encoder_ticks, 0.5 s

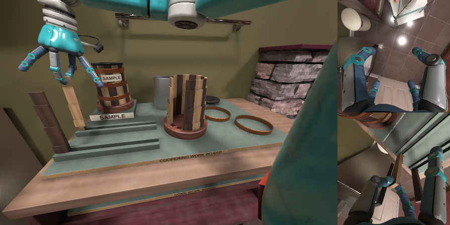R joints 86 36 -65 70 -89 82 87, 583 -104 197, 13 22 -97, -81 59 3, 2, tips 0 -8 122, 90 0 114, 0 7 122, -92 0 111. L joints 82 100 -58 130 -65 94 -101, 314 359 281, 1 -1 -100, -89 -46 0, 102, tips 0 58 123, 58 0 123, 0 -58 123, -58 0 123. Torso joints 451. Base. Head -46 26. Camera 140 -66 255, 62 -65 -43, -72 -69 0
3025,2462,1303,2845,1032,2976,3037,2,0,-8,122,90,0,114,0,7,122,-92,0,111,2979,3186,1387,3524,1311,3117,896,102,0,58,123,58,0,123,0,-58,123,-58,0,123,451,0,0,2048,1522,2341

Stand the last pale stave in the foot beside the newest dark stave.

2998,2643,1333,3122,1046,2998,3258,0,0,12,107,80,0,120,0,-23,97,-82,0,119,2979,3186,1387,3525,1311,3117,897,102,0,58,123,58,0,124,0,-58,124,-58,0,124,451,0,0,2048,1522,2341
